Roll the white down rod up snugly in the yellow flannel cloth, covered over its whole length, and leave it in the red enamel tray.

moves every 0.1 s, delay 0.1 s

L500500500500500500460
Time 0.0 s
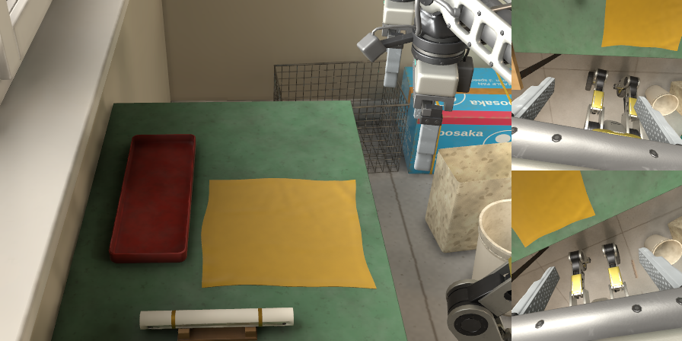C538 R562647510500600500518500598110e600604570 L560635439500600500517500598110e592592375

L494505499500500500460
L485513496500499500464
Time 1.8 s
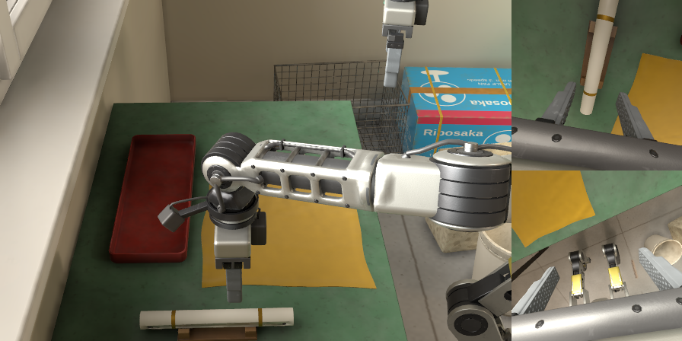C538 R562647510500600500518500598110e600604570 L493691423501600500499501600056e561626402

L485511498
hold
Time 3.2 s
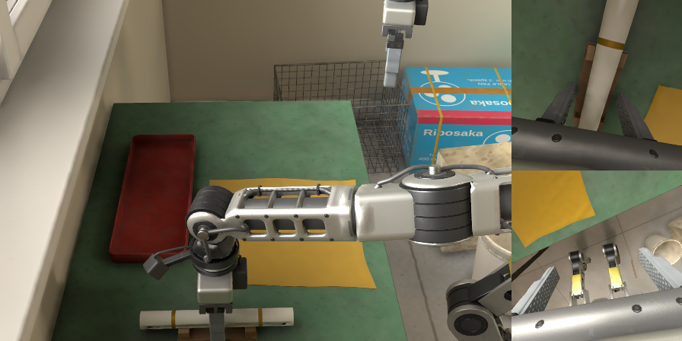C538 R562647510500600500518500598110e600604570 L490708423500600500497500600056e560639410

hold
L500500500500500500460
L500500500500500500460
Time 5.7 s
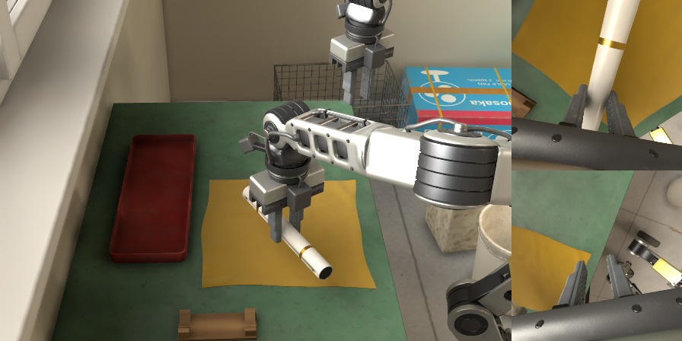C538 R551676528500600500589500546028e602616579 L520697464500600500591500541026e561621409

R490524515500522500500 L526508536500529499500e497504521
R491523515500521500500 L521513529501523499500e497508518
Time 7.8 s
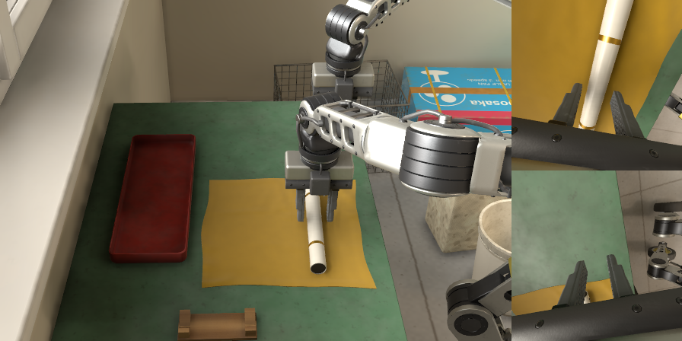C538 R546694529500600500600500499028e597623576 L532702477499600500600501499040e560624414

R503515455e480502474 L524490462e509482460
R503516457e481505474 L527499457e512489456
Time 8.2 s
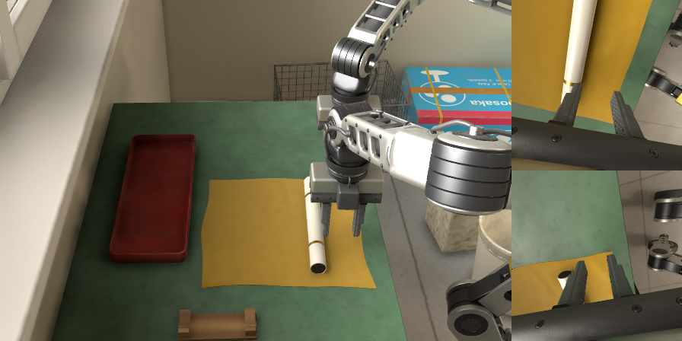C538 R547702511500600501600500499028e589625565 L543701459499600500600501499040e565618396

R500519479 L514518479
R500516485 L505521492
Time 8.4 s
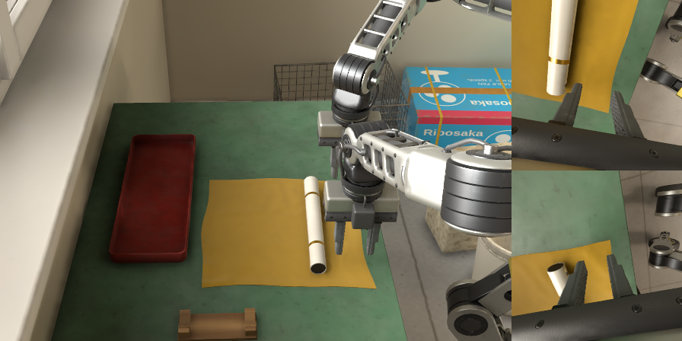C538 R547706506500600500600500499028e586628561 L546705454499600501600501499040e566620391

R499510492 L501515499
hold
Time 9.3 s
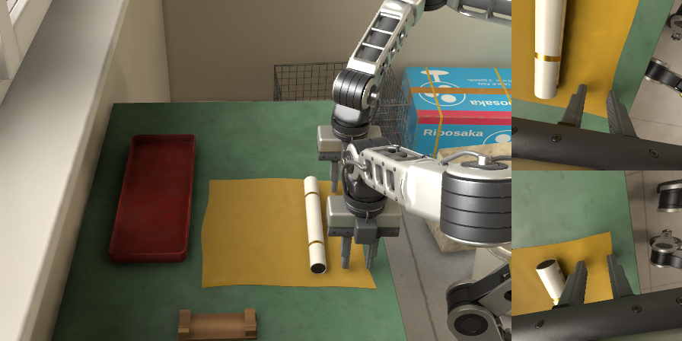C538 R546710504500600500600500499028e585630559 L546709454500600500600500499028e565622392

R500506500499500501500 L500505500500501500500
R500504499 L500504500
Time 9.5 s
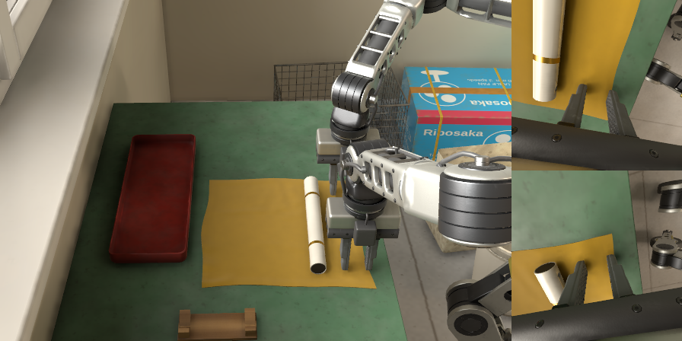C538 R546711504500600500600500499028e585631559 L546710454500600500600500499028e565623392

R500504500 L500504500
L500504500
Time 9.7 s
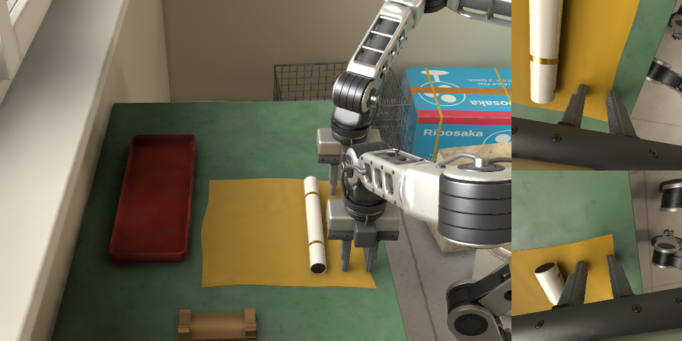C538 R546711504499600500600501499029e585631559 L546711454500600500600500498028e565623392

R500504500500500500497
R500504500500500500490
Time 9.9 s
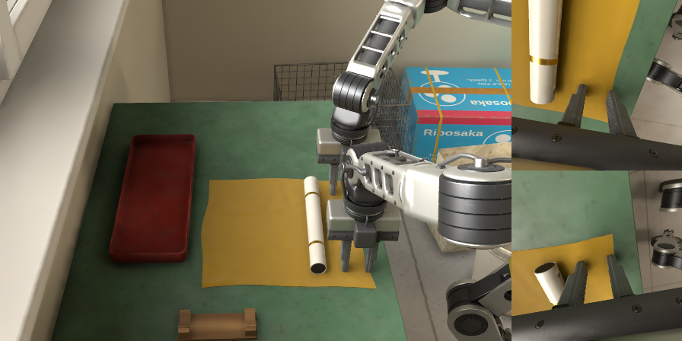C538 R546711504499600500600501499026e585631559 L546711454499600500600501498028e565623392

hold
R500504500500500500509
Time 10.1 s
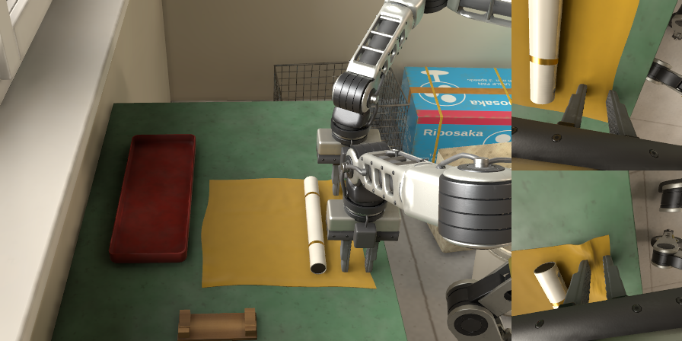C538 R546711504499600500600501499019e585631559 L546711454500600500600500498028e565623392

hold
hold
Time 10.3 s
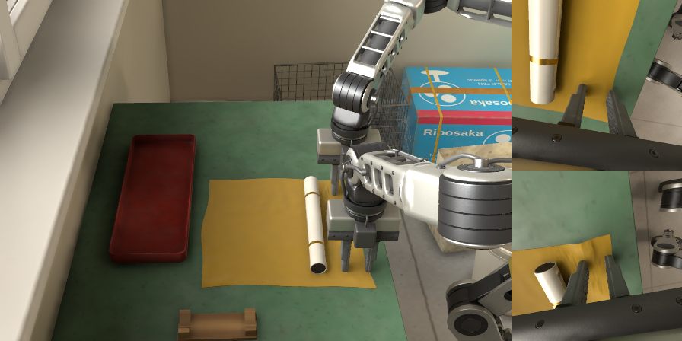C538 R546711504499600500600501499028e585631559 L546711454500600500600500498028e565623392

hold
hold
R499504500500500499494 L499503500500499499494
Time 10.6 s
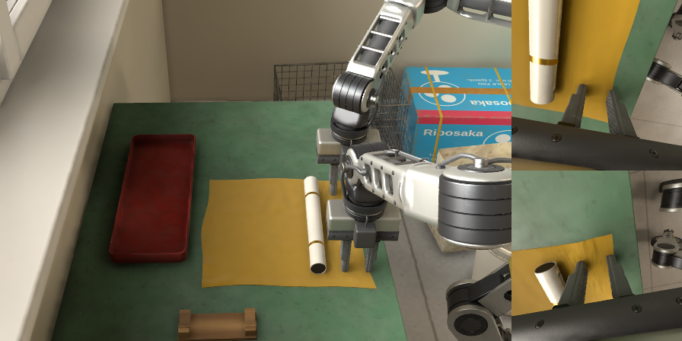C538 R546711504499600500600501499028e585631559 L546711454500600500600500498028e565623392

R498505500 L497503500
R496504500500500500494 L495503499499500500494
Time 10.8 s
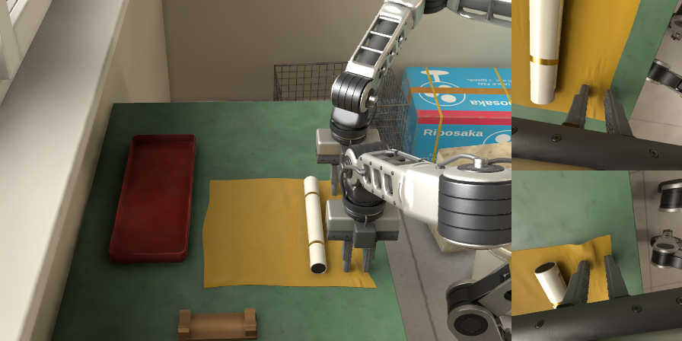C538 R546711504500600500600500499022e585631559 L546711454501600500600500499022e565624392

R495504500 L494503499
R495504501500500500494 L495504499500500500494
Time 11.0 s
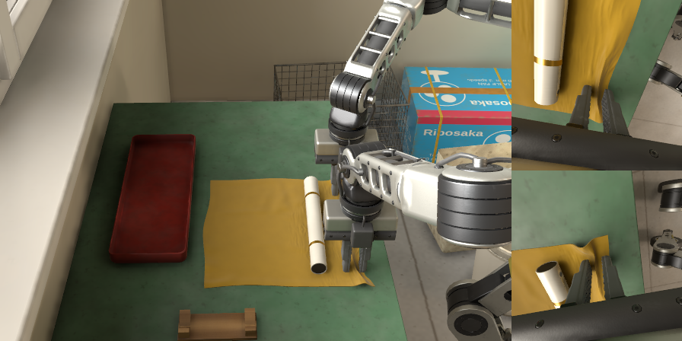C538 R545711504500600500600500499016e585631558 L545711454500600500600500499016e565624393

R495504501 L496504500
R496504501500500500497 L496504499500499500497
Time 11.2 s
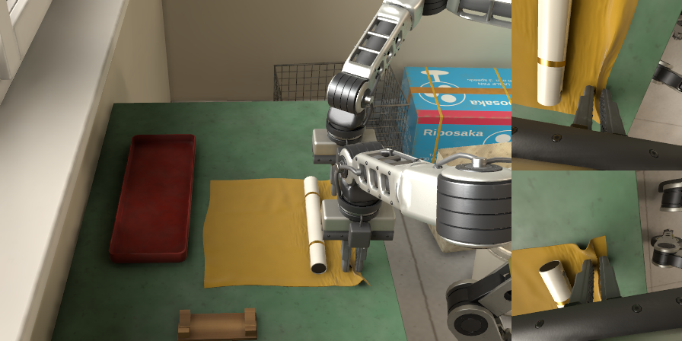C538 R544711504500600500600500499010e585632558 L544711454500600500600500499011e565624393

R497504501 L497504499
R498504501501500500497 L498504499500500500497
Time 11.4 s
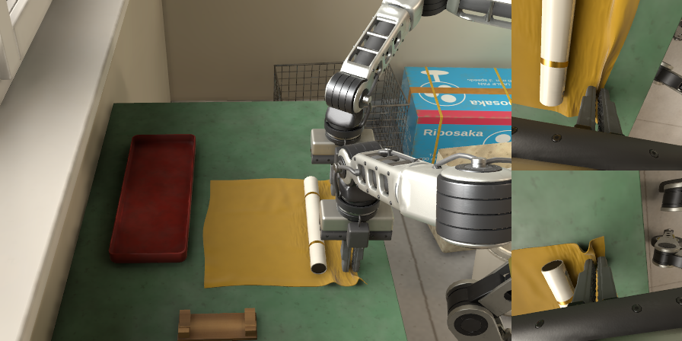C538 R543711504500600499600500499005e584632558 L544711454500600500600500499006e565624393

hold
R499504500500500500500
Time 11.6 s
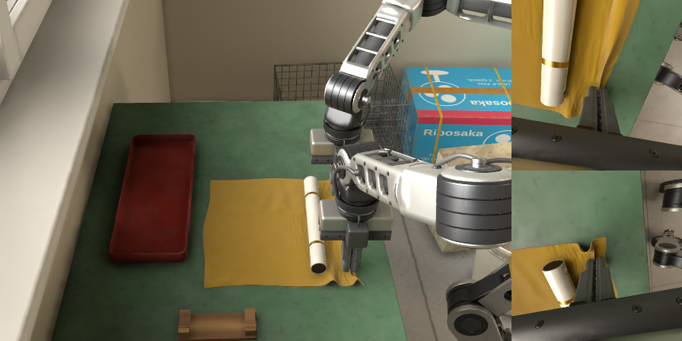C538 R543711504500600500600500499002e584632557 L544711454500600500600500499002e565624393

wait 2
R500504501500500500504 L499504499500500500504
R497499501 L496500499
R492490501 L490491499
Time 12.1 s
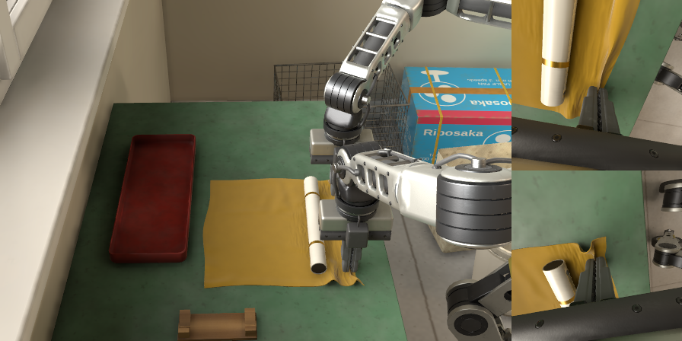C538 R543711504500600500600500499002e584632558 L543711454500600500600500499002e565624393

R485482501500501500500 L483483499
R481479501 L479479499499500500500
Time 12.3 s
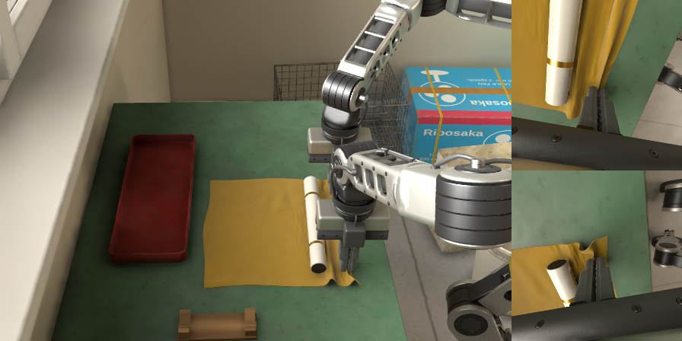C538 R541708504500600500600500499002e584630557 L541709454500600500600500499002e565623393

R478484501500500501500 L477484500499500501500
R476492501501500503500 L475491500500500502500
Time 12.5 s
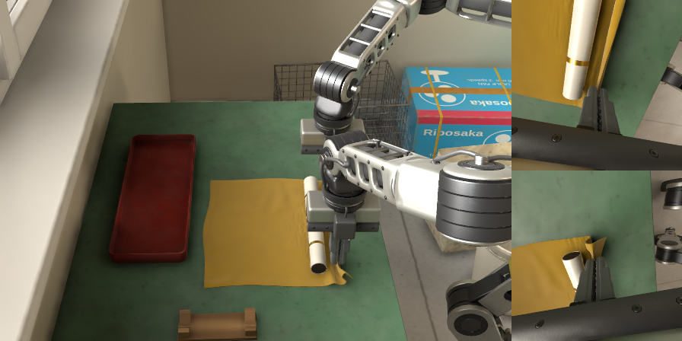C538 R536704504500600499600500499002e583630555 L536704454500600500600500499002e565622394

R477498500501500505500 L476497499500500504500e498497507
R479502500500500505500 L479501499500500505500e497499508
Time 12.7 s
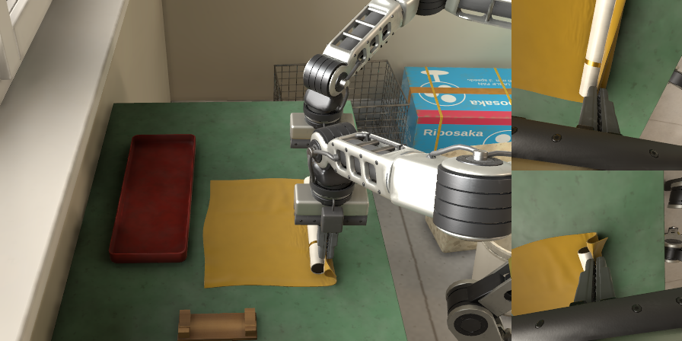C538 R531702504498600500600502499002e582630552 L530703454498600500600502499002e564622395

R482504501500500505500 L482503500500500505500
R484504501500500505500 L484505500500500505500
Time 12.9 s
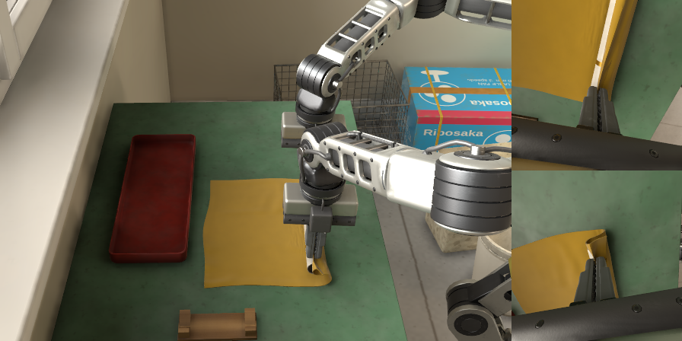C538 R527703504494600500600506499002e582631551 L526703454495600500600505499002e564622396

R489503501 L489504500
R495502501 L495502500499500502500
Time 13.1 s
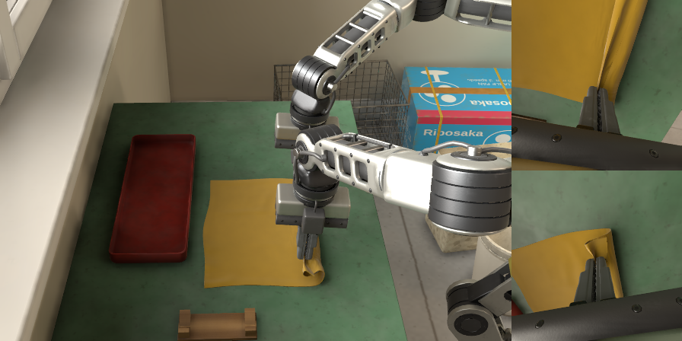C538 R524704504491600500600509499002e582631550 L523704454491600500600509499002e563623397

hold
L500500499
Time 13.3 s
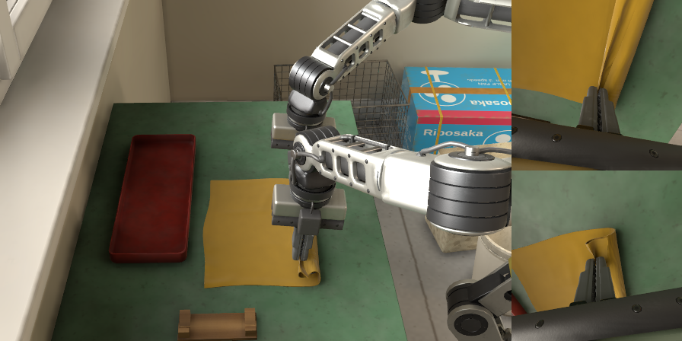C538 R523704504491600500600509499002e582632550 L522704454490600499600510499002e563623397

hold
R496500500500500502516 L496499499500500501516
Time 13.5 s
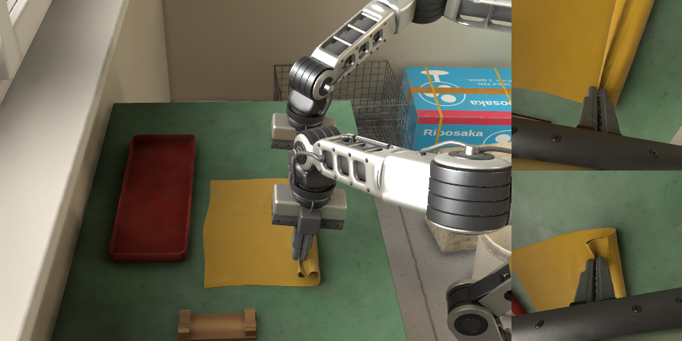C538 R523704504491600500600509499002e582631550 L522704454490600499599510499002e563623397

R489498500501500505500 L490496500501500504500
R484502500501500507500 L484499501501500507500
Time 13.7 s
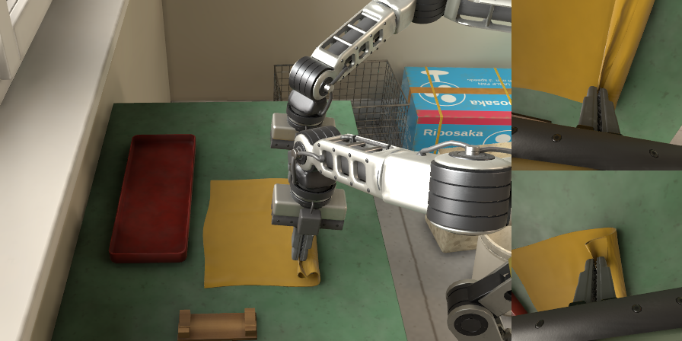C538 R522703505488599500599512499018e581631549 L521704454489599499599511499016e563623397

R480508499500500508500 L481507501500500508500
R480505499500500508500 L480505500500500508500
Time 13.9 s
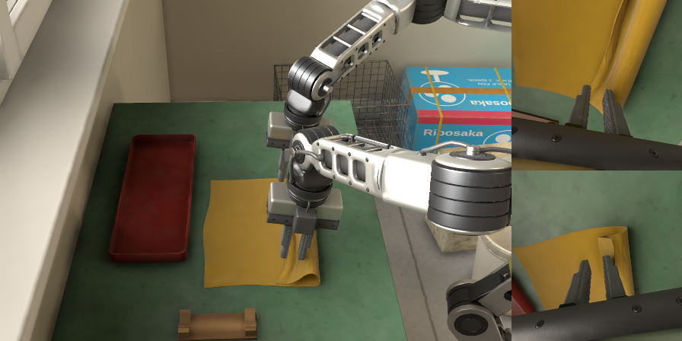C538 R518704505483599501599517499018e581633548 L517704454483599500599517499018e563624398

R481491499500500509500 L481491500500500508500
R485478500500500508500 L485479500500500507500e502489500
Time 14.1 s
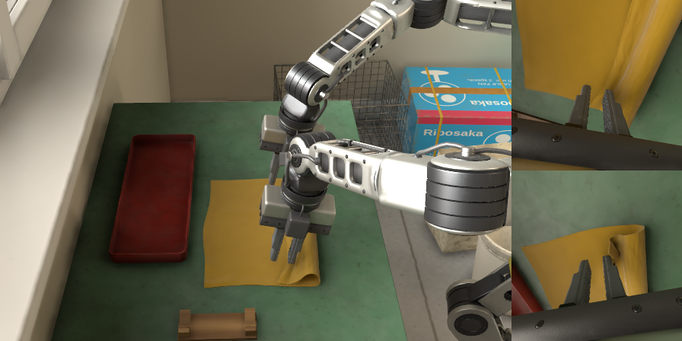C538 R513705504477597501597523499018e581632547 L513704454478597500597522499018e563623398

R491475501500500505500 L491476500500500505500e503486499
R496482500500500503500 L496482500500500503500
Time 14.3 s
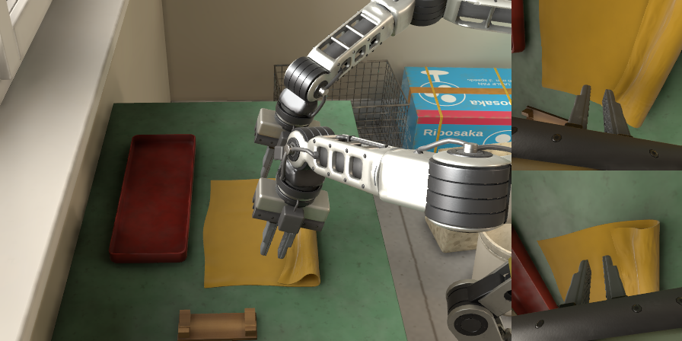C538 R511699505472596501596528499018e581629548 L510699454473596500596527499018e563620398

R499492499
L500498500
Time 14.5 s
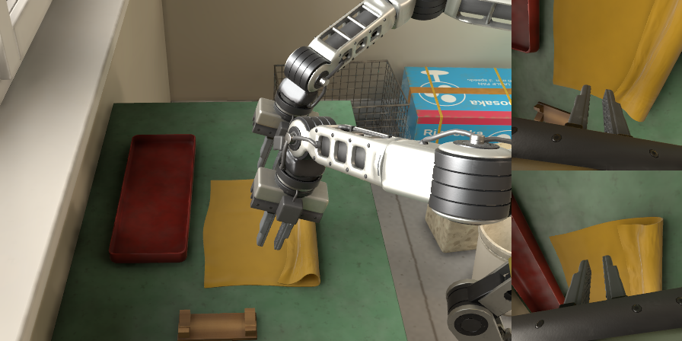C538 R510696504470595501595530499018e581628548 L509696454471596500596529499018e564619398

hold
R500500500 L500500500
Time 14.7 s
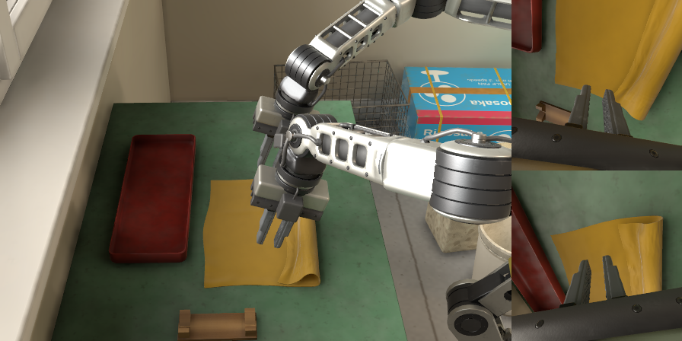C538 R510696504470595501595530499018e581628548 L509696454471596500596529499018e564619398

R503499505500500499500 L501498503500500505540
R507497513500500497500 L504493509501500512540
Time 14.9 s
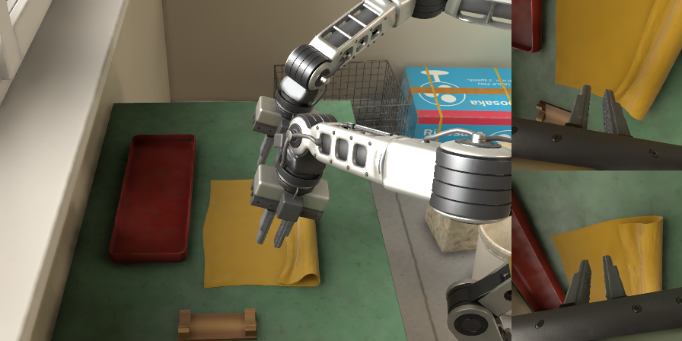C538 R510696505471596501596529499018e582628549 L509695454468595500595532499018e564619397

R512494521500500495500 L507487514500500521540
R517493529499500494500 L509481519499499528540
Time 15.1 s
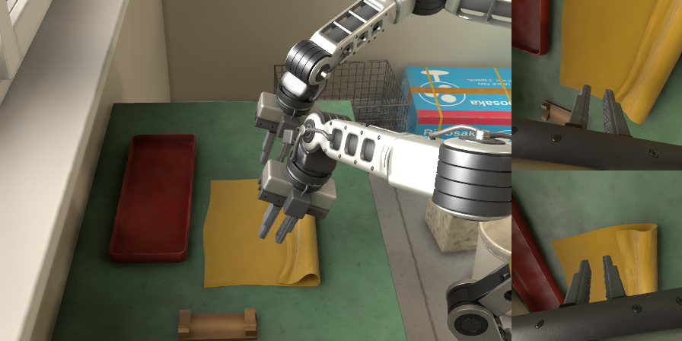C538 R513695509474597501597526499018e583627552 L511693457455589500589545499027e565616397

R520492535500500492500 L512480523500500532540
R521491538500500491500 L513479524500500534540
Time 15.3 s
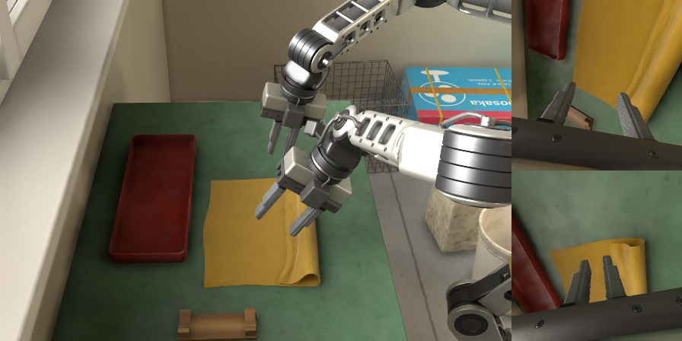C538 R517693517479598500598521499018e585626559 L514688462435576500576565499067e565613400

R522491537500500491500 L513482523501500534540
R522491538500500491500 L513486524501500534514
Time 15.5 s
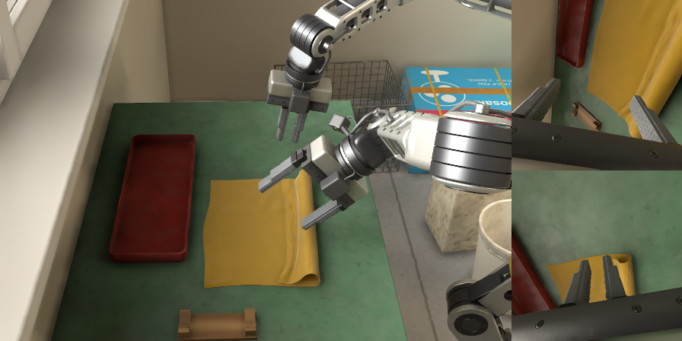C538 R522691525486599500599514499018e589625565 L517684467418557500557582499107e563614406

R521491537500500492500e515492522 L514492525501500534500e488531544
R520492534500500492500 L515498524500500534500
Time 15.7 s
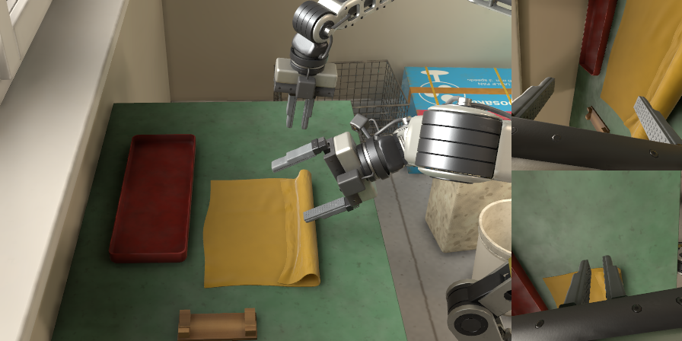C538 R527689533492600500600508499018e592623570 L520682472406535501535594499110e561620415

R517493528500500493500 L515502520500499531500
R512495520500500495500 L513503517500500525500
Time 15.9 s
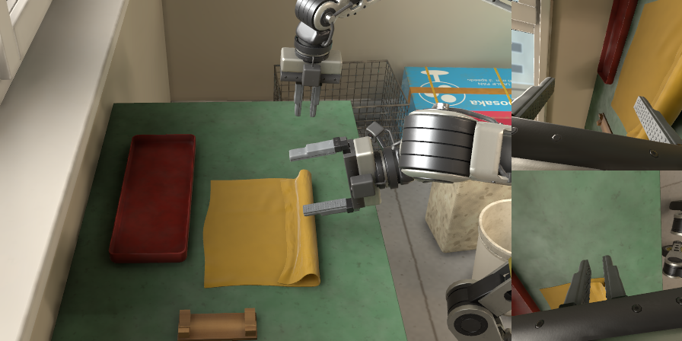C538 R531687540497600500600503499018e595622574 L523683477401512501512599500110e560628426

R507497512500500497500 L508503511500500516500
R503498505 L503501504500500507500
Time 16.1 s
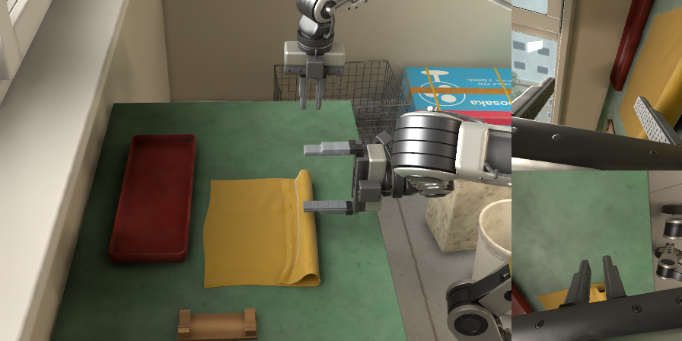C538 R532686543499600500600501499018e596622575 L525683480400498501498600500110e560633432

hold
hold
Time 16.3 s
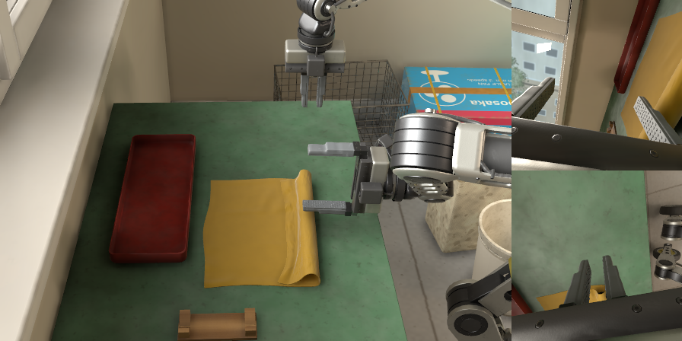C538 R533686543500600500600500499018e597622575 L526683480400497501497600500110e560634433

hold
L501509500
L499515500
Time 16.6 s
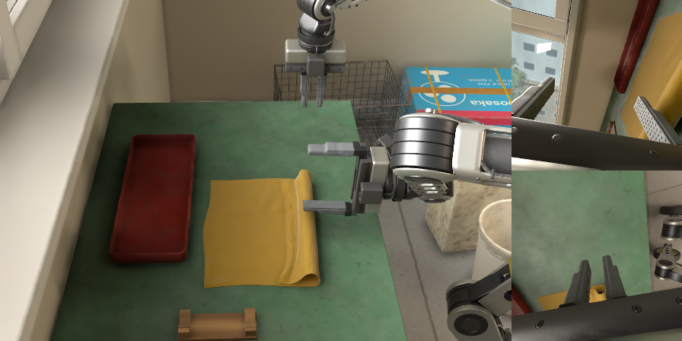C538 R533686543500600500600500499018e597622575 L525684480400497501497600500110e560635433

Re500500500 L487512500e499512494
L473504500e498512484
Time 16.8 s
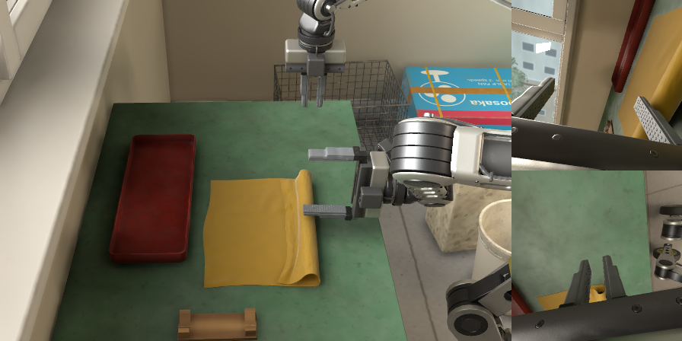C538 R533686543500600500600500499018e597622575 L525687480400497501497600500110e560637432

L466500499500500499500e497510477
L464500499e498511477
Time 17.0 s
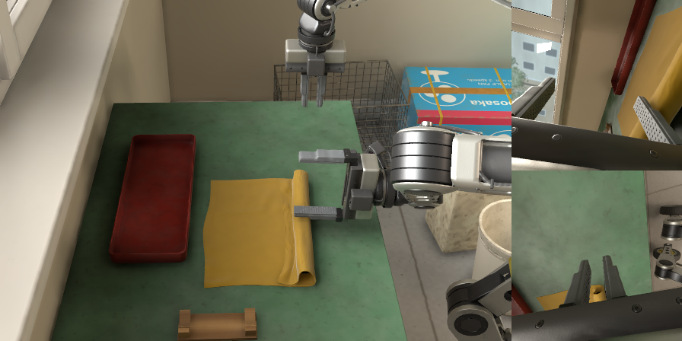C538 R533686543499600500600501499018e596622575 L518687480400496501496600500109e559640428

L463501500e500515480
R499499500 L462502499e501511488
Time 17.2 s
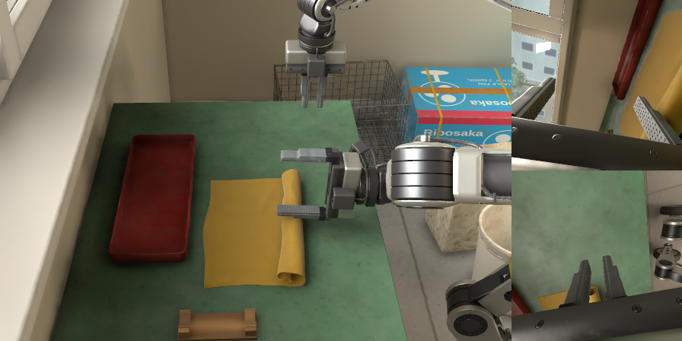C538 R533686543500600500600500499018e596622575 L510686480400497501497600501109e559642424

L462503499
L462503499
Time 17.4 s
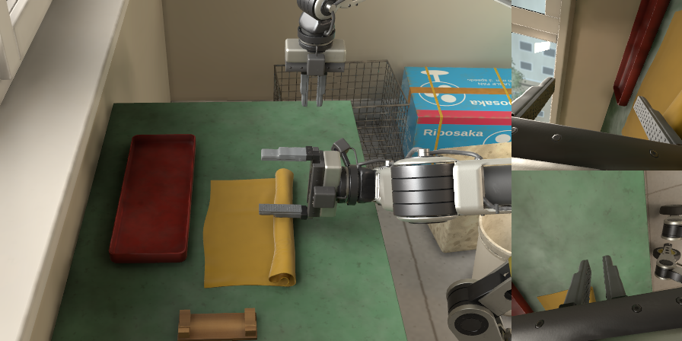C538 R533686543499600500600501499018e596621575 L502686480400497501497600500109e559644423

L463502500e501509498
L464502500e501511500
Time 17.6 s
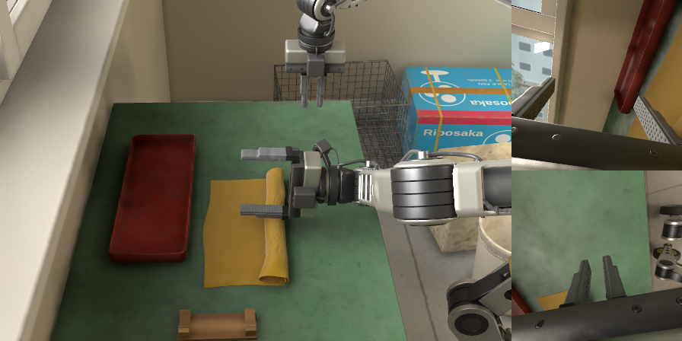C538 R533686543500600500600500499018e596622575 L494686480400497501497600500110e560645423

L469502499
L476501499
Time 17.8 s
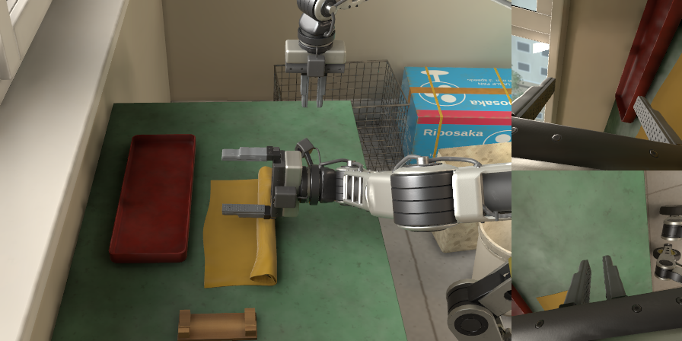C538 R533686543500600500600500499018e596622575 L486686480400497501497600500109e560647423

L489495499
L503488499
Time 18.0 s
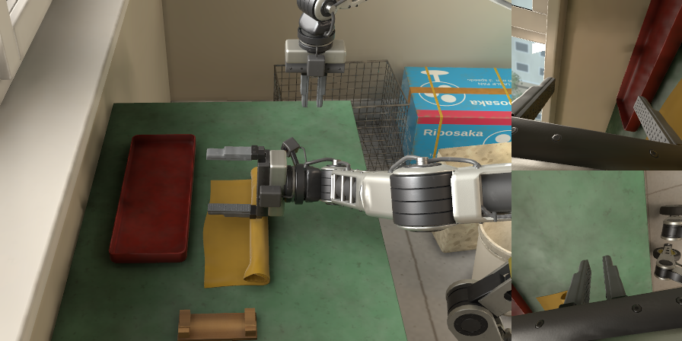C538 R533686543500600500600500499018e596622575 L482685480400498501498600500110e560647424

L521488500
L534495500
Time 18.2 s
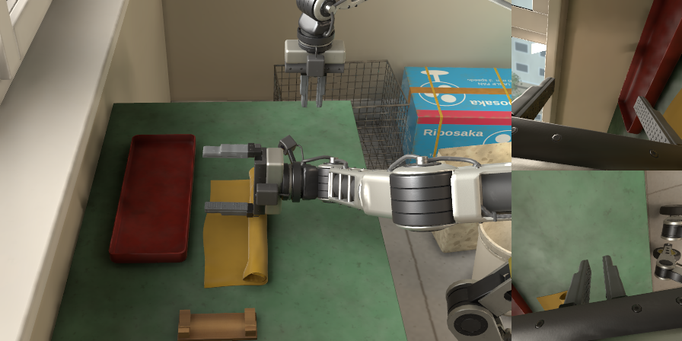C538 R533686543500600500600500499018e596622575 L484682480400498501498600500110e559645421

L539501500e500497493
L537501500e500498496
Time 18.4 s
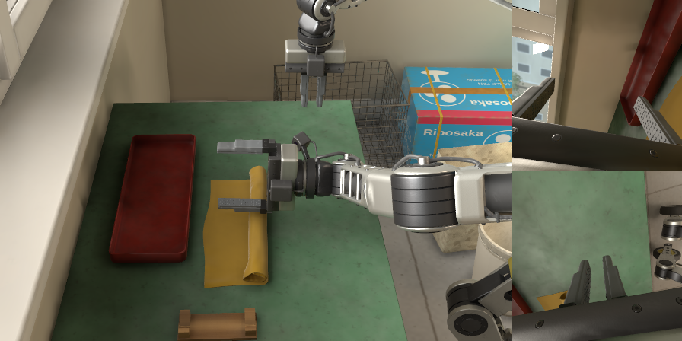C538 R533686543500600500600500499018e596622575 L493682480400498501498600500110e559644420

L530501500e500500499
L521501500e500501500
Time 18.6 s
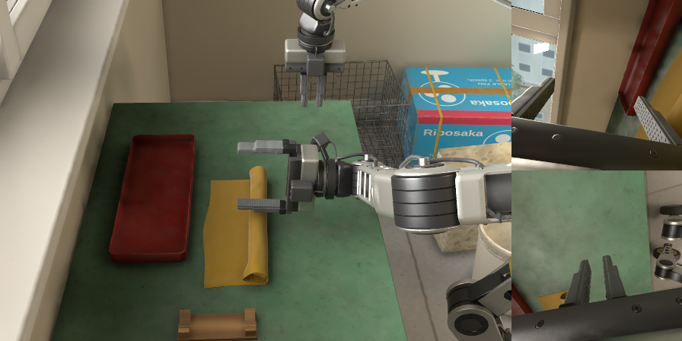C538 R533686543500600500600500499018e596622575 L500682480400498501498600500110e559644419

L511500500e500500501
hold
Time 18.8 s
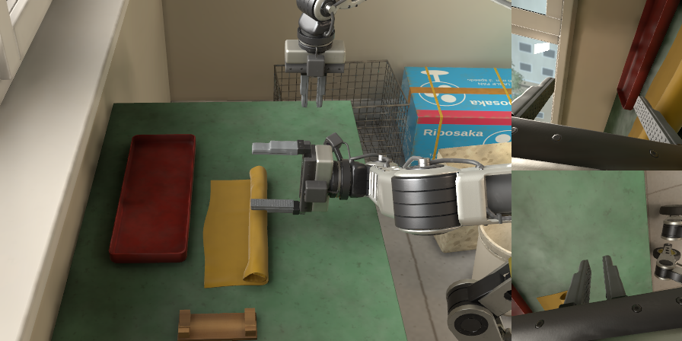C538 R533686543500600500600500499018e596622575 L504682480400497501497600500110e559644419

hold
hold
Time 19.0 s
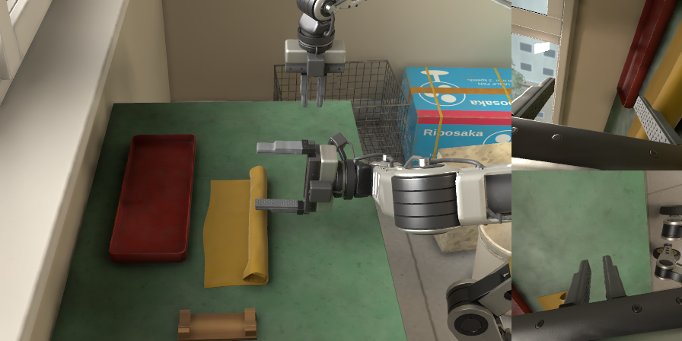C538 R533686543500600500600500499018e596622575 L504683480400497501497600500110e559644419

L500509500
L498515500
